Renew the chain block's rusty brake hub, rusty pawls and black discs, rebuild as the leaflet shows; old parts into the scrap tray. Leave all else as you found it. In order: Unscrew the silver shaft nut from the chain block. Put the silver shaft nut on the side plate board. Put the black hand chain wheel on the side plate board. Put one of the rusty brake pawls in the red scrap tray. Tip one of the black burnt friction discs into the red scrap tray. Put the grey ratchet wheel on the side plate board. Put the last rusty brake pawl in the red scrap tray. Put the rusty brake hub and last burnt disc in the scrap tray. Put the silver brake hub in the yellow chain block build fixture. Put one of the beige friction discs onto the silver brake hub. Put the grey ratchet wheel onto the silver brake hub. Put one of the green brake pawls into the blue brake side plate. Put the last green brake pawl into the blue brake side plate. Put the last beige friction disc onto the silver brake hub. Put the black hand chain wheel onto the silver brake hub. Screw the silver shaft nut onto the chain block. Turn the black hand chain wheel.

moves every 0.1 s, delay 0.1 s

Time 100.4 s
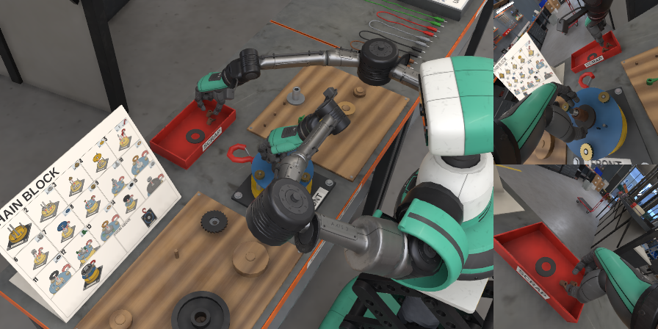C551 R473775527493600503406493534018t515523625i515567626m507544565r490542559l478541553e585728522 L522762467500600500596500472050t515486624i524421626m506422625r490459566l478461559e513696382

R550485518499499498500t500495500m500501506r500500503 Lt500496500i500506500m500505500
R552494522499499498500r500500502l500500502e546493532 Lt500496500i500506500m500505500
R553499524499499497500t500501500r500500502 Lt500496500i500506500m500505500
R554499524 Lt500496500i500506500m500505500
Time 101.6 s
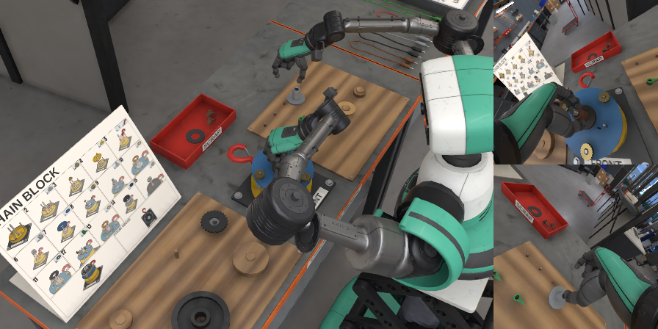C551 R532768551499600501406498533033t515514625i515580626m507544574r490541566l479539560e641725546 L522762467500600500596500472019t515473625i524438626m506440626r490459566l478461559e513696382

R506519503 Lt501485496i498512497m499510496l501500497
L500498500t501483495i498512496m499511495r500500497
L501488500m499509496r500500497l501500497
L501476499t502482494r500500497
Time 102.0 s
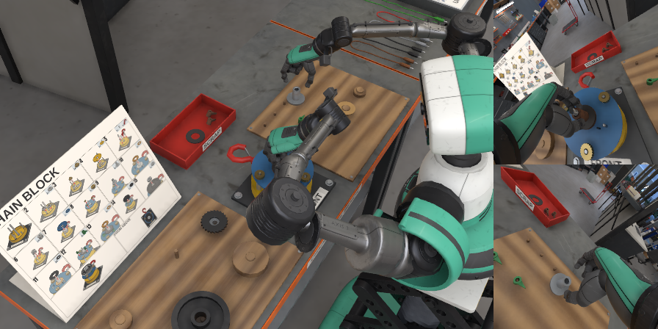C551 R537775553500600500406500533033t515514625i515580626m507544574r490541566l479539560e646728546 L522762467500600500596500472016t515472624i524440626m506441625r490459563l479461557e513696382

L501468499t502480494i498512496m500509496r500500497l500500498e507489493
L501467499t502480493r500500497l500500498e508488493
L499465501l500500498
L494467503500502500500r500499497l500499498
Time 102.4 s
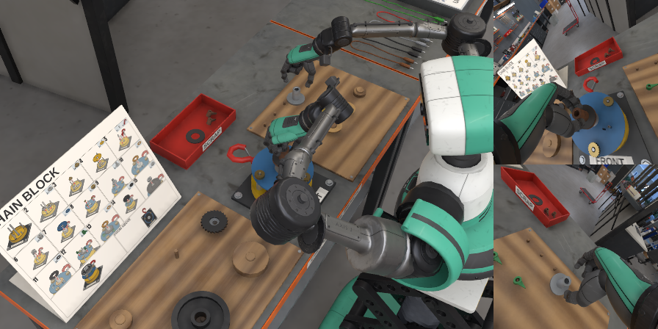C551 R537775553500600500406500533033t515514625i515580626m507544574r490541566l479539560e645728546 L522752467500600500596500472016t515471624i525440626m506441625r490460560l479460554e515692380

L479482512500505501500
L463500521500508501500
L453513527500510501500i497512495r500499499l500499499e491515508
L451517529501511502500e491516509
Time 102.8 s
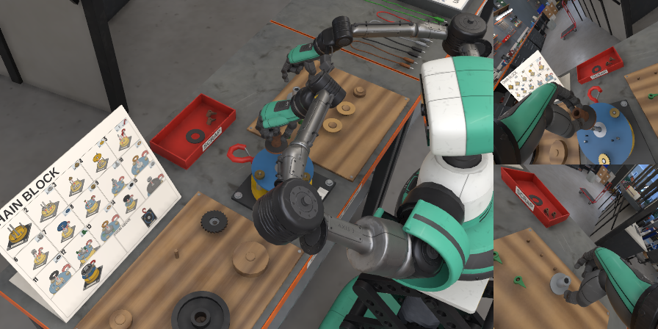C551 R537775553500600500406500533033t515514625i515580626m507544574r490541566l479539560e646728546 L514744471499600500594501466016t515471624i525440626m506441625r490459557l479459552e515693380

L451518528501512502500e492515510
L452518528502512502500r499499499e492516511
L452518527502511502500
L452519528502511502500
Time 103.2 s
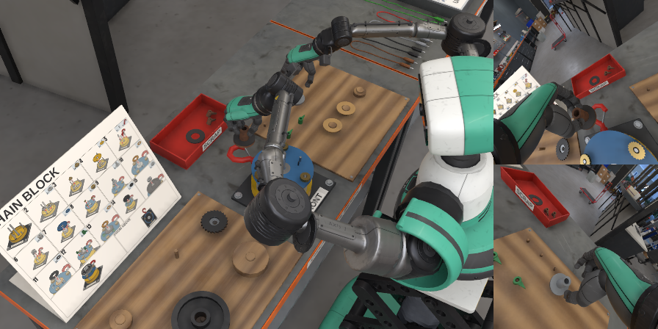C551 R537775553500600500406500533033t515514625i515580626m507544574r490541566l479539560e645728546 L495752483498600501588502452016t515471624i524440626m506441625r490458557l478459551e511699384

L451519528502511502500
L451519528502511502500e495521522
L452520528502510502500e497520526
L455523527502509502500e499524530
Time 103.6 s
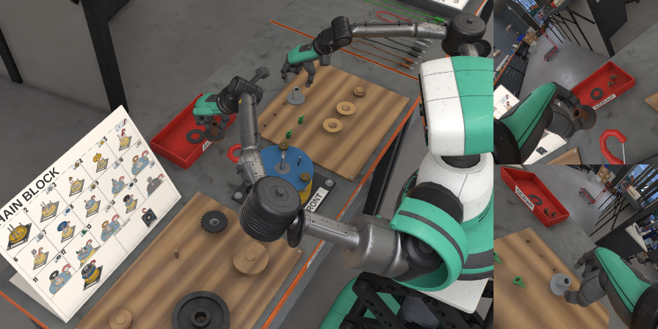C551 R537775553500600500406500533033t515514625i515580626m507544574r490541566l479539560e645728546 L475759494497600502579504439016t515471624i524440626m506441625r490457556l478459551e509707392

L458531525502507502500e500529533
L463537522e503530533
L475540515e504525525
L488540508
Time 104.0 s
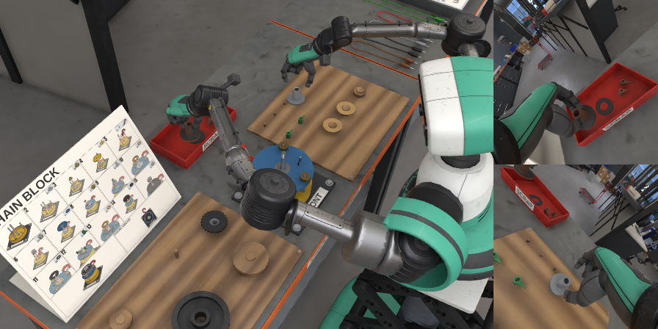C551 R537775553500600500406500533033t515514625i515580626m507544574r490541566l479539560e645728546 L458771504496600504573506432016t515471624i524440626m506441625r490457556l478459551e509718405

L496532503
L499522501
L500510500
hold
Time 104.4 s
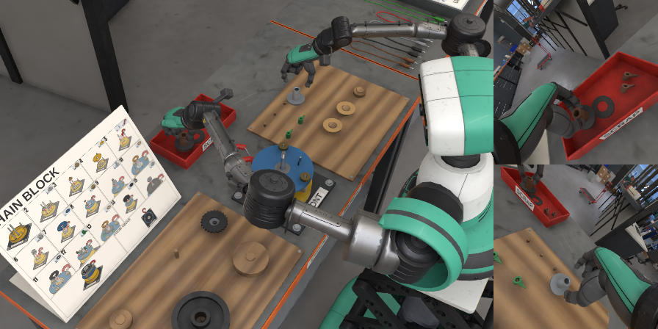C551 R537775553500600500406500533033t515514625i515580626m507544574r490541566l479539560e645728546 L455784506495600505573507432016t515471624i524440626m506441625r490457556l478459551e510725410

hold
hold
R501509498t500502500i500497500 L500499500t502484496i498510497m499508497
R502518497t500505500i500495500 Lt501494499i499504499m500503499
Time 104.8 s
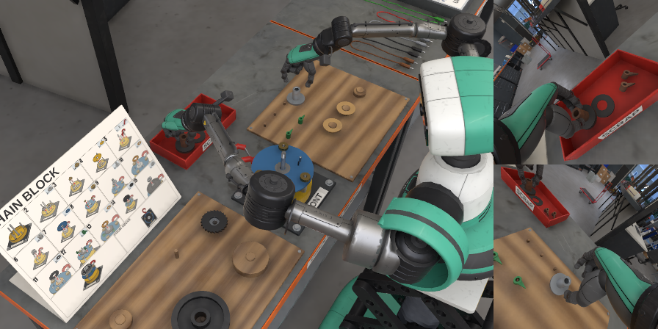C551 R537775553500600500406500533033t515514625i515580626m507544574r490541566l479539560e645728546 L455785506495600505573507432016t515471624i524440626m506441625r490457556l478459551e509725409

R502523498i500495500 Lt500501500i500499500m500499500
R501520499t500505500i500494500 L501496500t500501500i500499500
R500513500t500504500i500493500 L501486500t500501500i500498500m500498500
Rt500504500i500493500 L503473498t500502500i500498500m500498500
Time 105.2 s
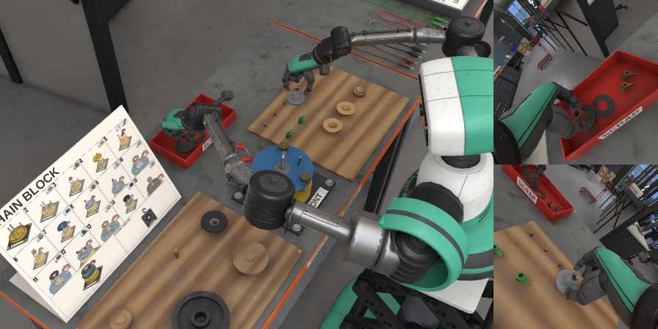C551 R538784553500600500406500533025t515519625i515573626m507544574r490541566l479539560e646731546 L455784506495600505573507432020t515474624i525439626m506439626r490457556l478459551e509725409

Rt500504500i500493500 L508460494500501500500t500504499i500494499m500494499r500500501l500500501
Rt500505500i500493500 L515454487t500510500i500488500m500487500r500501502e496474481
Rt500505500i500493500 L522459475499504499500t500514500i499484500m500483500r500502506l501502505e494473466
Rt500505500i501492500e500497500 L527469463498507498500t500517501i499483500m500482500r500501504l500501503e493477454
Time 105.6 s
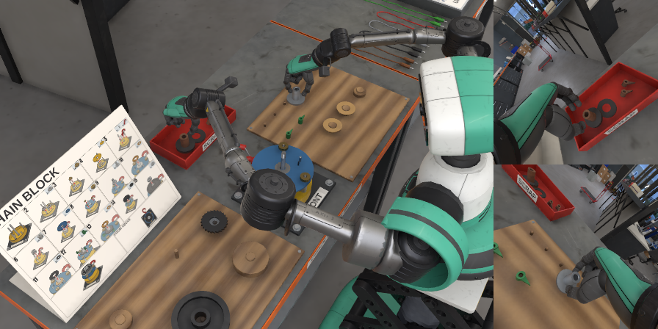C551 R537784553500600500406500533015t515524625i515565626m507544574r490541566l479539560e646731546 L459768503495600505572507431036t515480624i525429626m506430626r490458558l478459552e509718405

Rt500505500i500498499 L529483454497509497500t500517500i499483499m500483499l501503504e493488446
Rt500501500i500498499 L529490450497509497500t500518500i500483500m500483500r500500502l501502503e496493443
Rt500509498i501489497m500500499r500500499l500500499 L527499446497509497500i500486500m500487500l501501503e500499443
Rt501517495i503480494m500500497r500500497l500500497 L523502444497508497500t500505500r500500502e503502444
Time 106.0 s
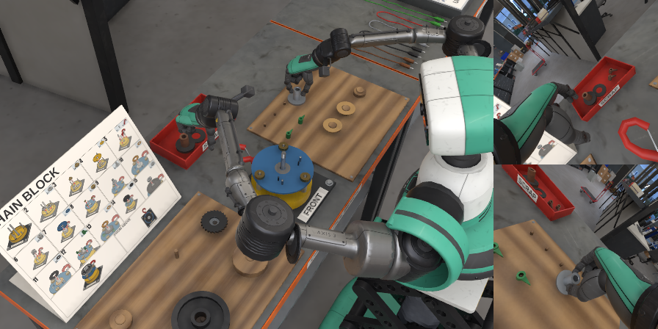C551 R538784553500600500406500533012t515526625i515562626m507544574r490541566l479539560e646730546 L470762485497600503564504423080t515502625i524407626m506407626r490459562l479462557e506712384

Rt502523493i504476491 L517510443497506497500r500500502e506508445
R500497500t502522493m500500497r500500497l501500497 L512512443r500500502l500499501
R500486499t502523493i504476491m500500497r500500497l501501498 L508516442r500500502
R500472497t502523492m500500497r500500497l501501498 L506519442499501499500
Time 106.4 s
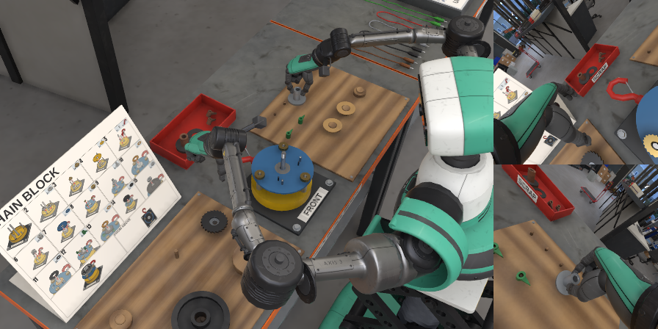C551 R537784553500600500406500533010t515527625i515560626m507544571r490541563l479540556e646730546 L477765463499600501559501419087t515504625i524402625m506403625r490459565l479461559e509714361

R500456494m500500497r500500497l500500498 L504521443r500501501
R499449489t506523493i495478490m500500497r500500497l500500498 L504524448
R496452475t511521493i493478489m500500497l500500498e491483499 L503529464
R493463460t514520494m500500497r500501497l500500498 L501529481
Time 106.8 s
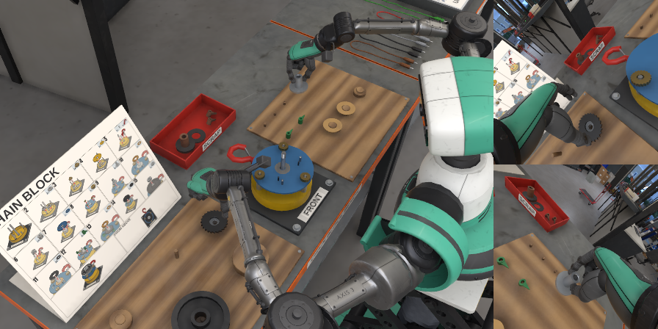C551 R537767550500600500406500533007t508530624i521559626m507544567r490541559l479540554e646727546 L479773441500600501558501419087t515504625i524402625m506403625r490460566l478461559e517723341

R491473450t514522493i501477490m500500497l500501498 L500520494
R490480447t508524492i502478491 L500510498
R489480446t501524492i502479491m500501498r499501499e475485498
R490480445
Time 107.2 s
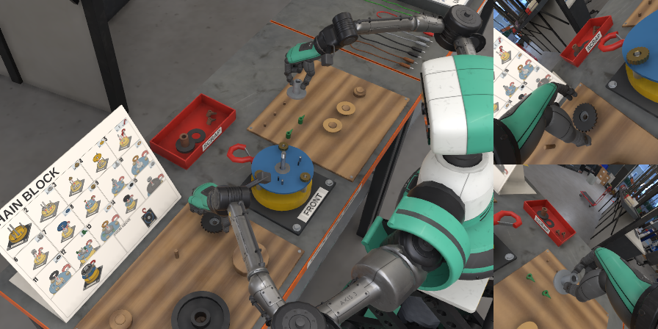C551 R533756530500600500406500533009t522527625i515559626m507544564r490541557l479541551e639722546 L479780438500600500558500419087t515504625i524402625m506403625r490460566l478461559e519725338

R491480444
R491480444t497523493r500501499
R490482444
R490485444499499500500e464480486
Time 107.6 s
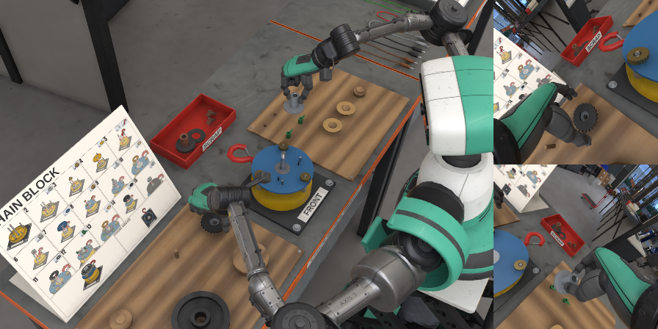C551 R530749508500600501406500533010t520527625i516559626m507545563r490542556l478541551e628716544 L479780438500600500558500419087t515504625i524402625m506403625r490460566l478461559e519725338

R490488443
R490491443
R490494442
R490497444t498523492l500501500e462484474
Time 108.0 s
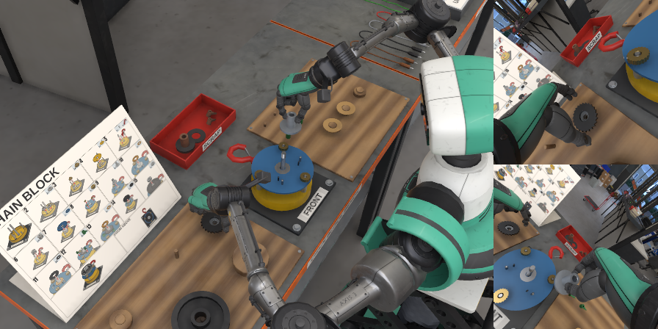C551 R526745485500600500405500533010t519527625i516559626m507545563r490543556l479541551e613708538 L479780438500600500558500419087t515504625i524402625m506403625r490460566l478461559e519725338

R492499452
R494500463
R496499479499500500500
hold
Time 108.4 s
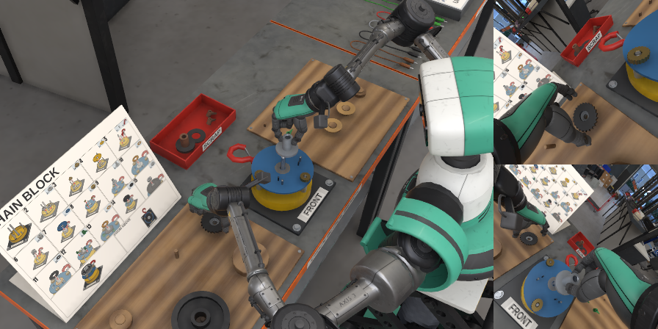C551 R522745467500600500405500533010t517527624i516560626m507545563r490543556l478542551e600703528 L478780438500600500558500419087t515504625i524402625m506403625r490460566l478461559e519726338

hold
R501499501
hold
hold
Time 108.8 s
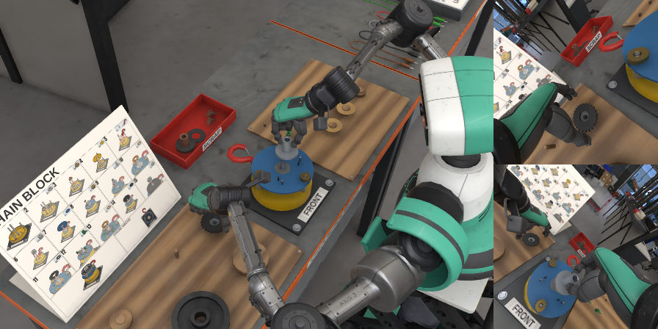C551 R522745467500600500406500533010t516527624i516560626m507545563r490543556l478542551e598703527 L479780438500600500558500419087t515504625i524402625m506403625r490460566l478461559e519726338

hold
R498499501503500501500
R496500502506500502500
R497504502505500502500
R499508500
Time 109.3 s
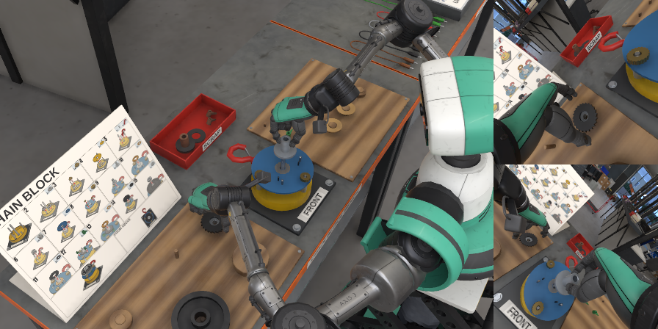C551 R521745467498600505406497533010t516527624i516560626m507545563r490543556l478542551e597703526 L479780438500600500558500419087t515504625i524402625m506403625r490460566l478461559e519726337

R500510500
R500512500
R501516500
R501520500
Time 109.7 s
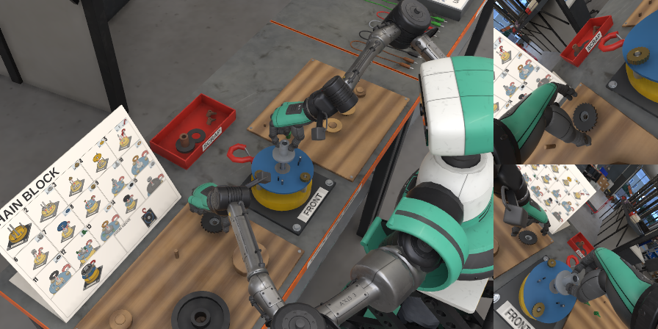C551 R521750468498600505406496533010t516527624i516560626m507545563r490543556l478542551e597704526 L479780438500600500558500419087t515504625i524402625m506403625r490460566l478461559e519726338

R501524500
R500525500e497508501
R500521500e498506501
R500515500e498504500
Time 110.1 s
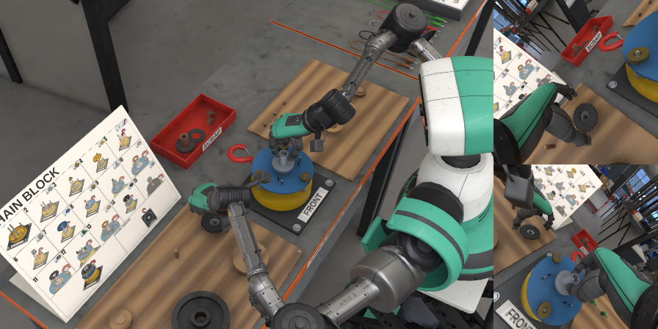C551 R521759468498600505406497533010t516527624i516560626m507545563r490543556l478542551e596708527 L479780438500600500558500419087t515504625i524402625m506403625r490460566l478461559e519726338

R501507500
hold
R501500500
Rt500523493i504477491
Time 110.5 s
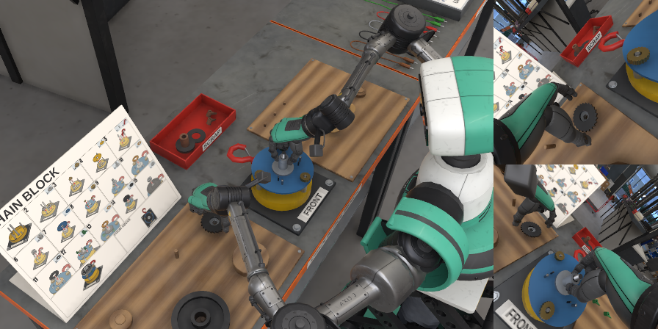C551 R521762468498600505406496533010t516527624i516560626m507545563r490543556l478542551e595709528 L479780438500600500558500419087t515504625i524402625m506403625r490460566l478461559e519726337

hold
Rt500512497i502488496
Rt501500500i500499500
R500499500t501499500i500501500
R500498500t500499500i500501500
R500491500t500499500i500502500
R500477500t500498499i500502499
R505467505t499492499i499511499m500499504r500500503l501498502
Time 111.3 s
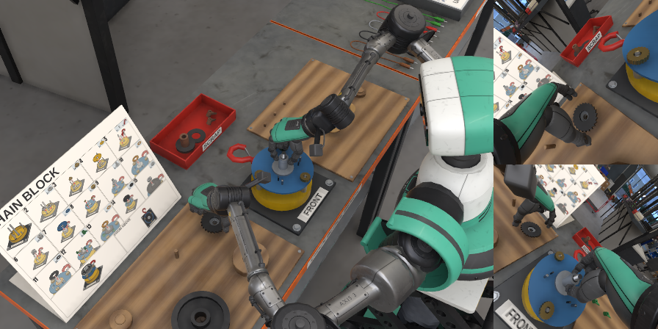C551 R521761468498600505406496533014t516525625i516562626m507545563r490543556l478542551e596709528 L479780438500600500558500419087t515504625i524402625m506403625r490460566l478461559e519726338

R512466514499500500500t499488500i499515499r500499504l500499503
R522476527497500501500t499485500i500517499m500499508r500497505l501498505
R529490538496500501500t499484500i500516500m500499507r500498505l500499504e546506529
R534504545495500501500t500483500i500517500m499500506r500500504e557514532
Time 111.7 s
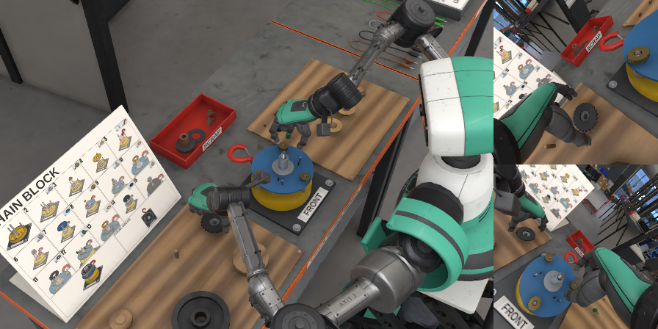C551 R525749473497600504406496533032t515513624i515577625m507544567r490541560l478541554e603706532 L479780438500600500558500419087t515504625i524402625m506403625r490460566l478461559e519726337

R535510546495500500500t500487500i500513500r500501503l500500502
R534515545495500500500t500494500i500508500m500500502r500500502
R532517544495500501500t500501500m500500501r500500502l500500502
R532522543494500501500t500502500
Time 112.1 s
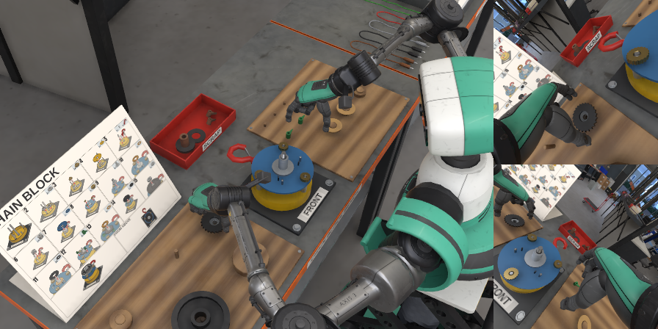C551 R539752490496600496406497533058t515496624i515595625m506543574r490541564l478540558e626713543 L479780438500600500558500419087t515504625i524402625m506403625r490460566l478461559e519726337

R531525543493500501500r500500501e567525502
R530527543493500501500l501499501
R529527542494500501500
R527531537495500500500
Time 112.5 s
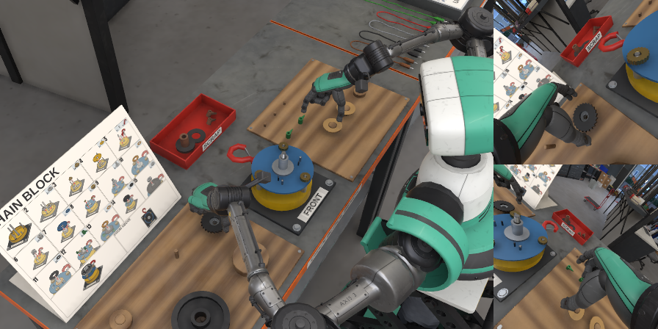C551 R551762507494599487406499533056t515498624i515596626m506543574r490541566l478539559e653724545 L479780438500600500558500419087t515504625i524402625m506403625r490460566l478461559e519726337

R522534531496500500500
R516536523497500500500
R511534516
R506525508
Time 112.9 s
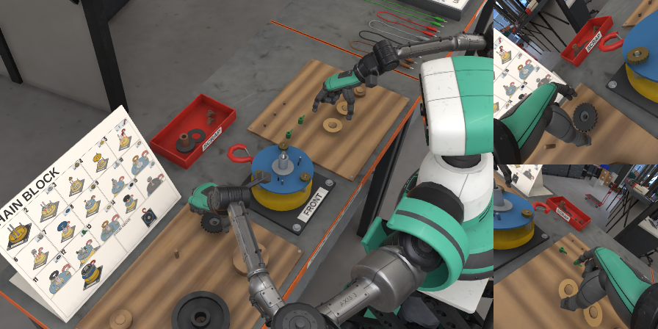C551 R560775520494598481405500532056t515498624i515596626m506543574r490541566l479539560e670730540 L479780438500600500558500419087t515504625i524402625m506403625r490460566l478461559e519726337

R502512503
hold
hold
hold
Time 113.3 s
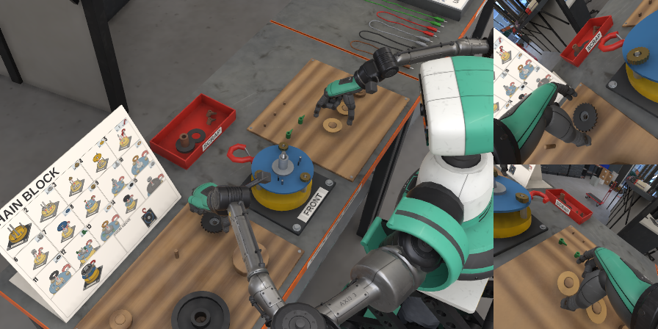C551 R562782522494598480405500533056t515498624i515596626m506543574r490541566l479539560e672731539 L479780438500600500558500419087t515504625i524402625m506403625r490460566l478461559e519726337

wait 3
R502506499t500506500i500495500
R503512499t500512500i500490500
R503516499t500512500i500489500
R501514499t500512500i500489500
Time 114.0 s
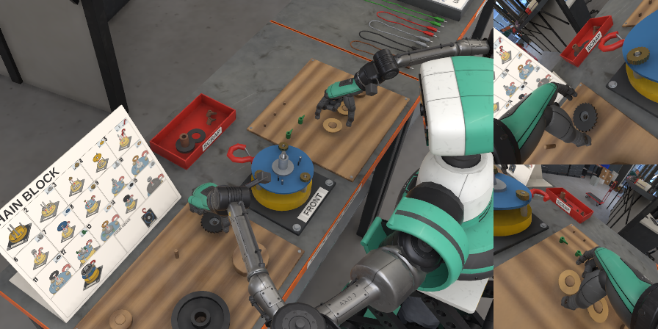C551 R562784521494598481405501533048t515504624i515590626m506543574r490541566l479539560e672732539 L479780438500600500558500419087t515504625i524402625m506403625r490460566l478461559e519726338

R500509499t500501500i500499500
Rt500504500i500497500m500500498r500500498l500501498
R500500500t500498500i500496500m500500501r500499500l500501500
Rt500498500m500500501r500500501l500500501
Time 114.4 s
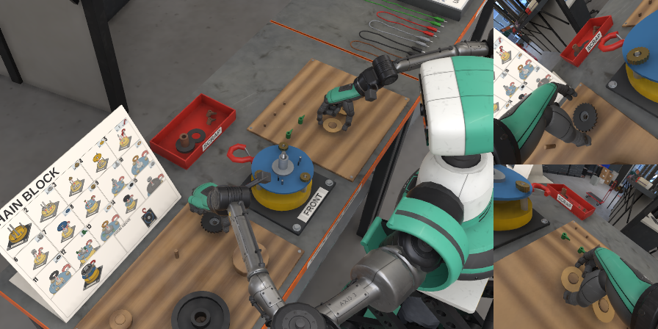C551 R562788521494598480405500533036t515512624i515583626m506543574r490541566l479539559e672732539 L479780438500600500558500419087t515504625i524402625m506403625r490460566l478461559e519726338

Rt500501500i500499500m500500501r500500501
Rt500505500i500497500m500500498r500500499l500500499
Rm500500497r500500497l500500497
Rt500505500i500495500m500500497
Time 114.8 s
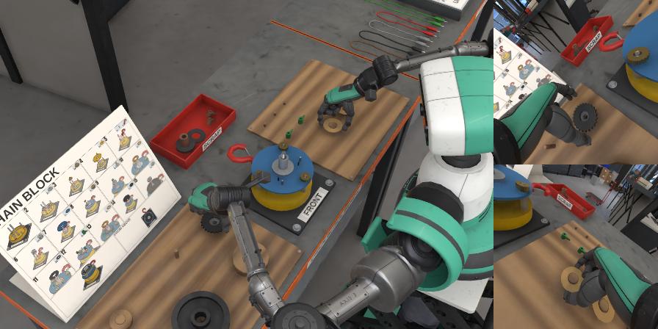C551 R562788521494598480405500533035t515512624i515580626m506543574r490540566l479539560e672732539 L479780438500600500558500419087t515504625i524402625m506403625r490460566l478461559e519726338

Ri501495499m500500497r500500497l501500497
Rm500500497
Rr500501498l500501498
hold
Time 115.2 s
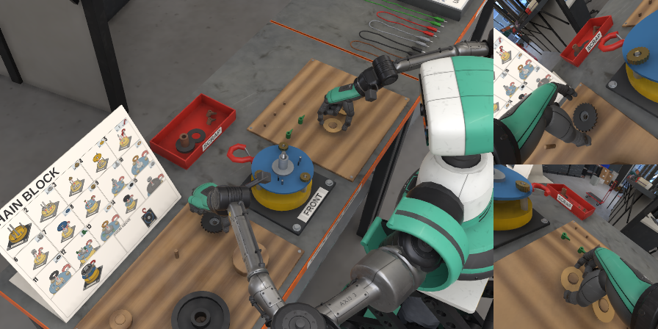C551 R562788521494598480405500533034t515513625i515580625m506544570r490540562l479539556e672732539 L479780438500600500558500419087t515504625i524402625m506403625r490460566l478461559e519726338

hold
R500499500
R500495500
R500490500
R500484500
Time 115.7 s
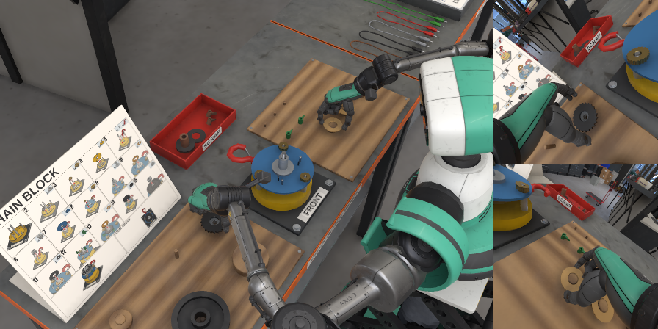C551 R562787521494598481405500533034t515513625i515580625m506543569r490541561l478540555e672732539 L479780438500600500558500419087t515504625i524402625m506403625r490460566l478461559e519726338

R500480500
R500474499
R499469498
R496464494
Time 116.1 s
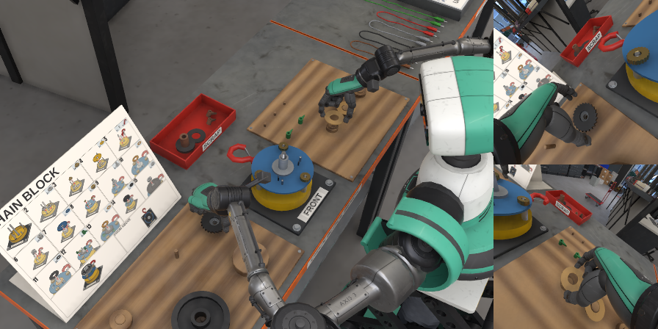C551 R562778521493598481405500533034t515513625i515580625m506543569r490541561l478540555e673731539 L479780438500600500558500419087t515504625i524402625m506403625r490460566l478461559e519726338

R492461488
R485463479
R479468472e466486513
R474475466e458483514
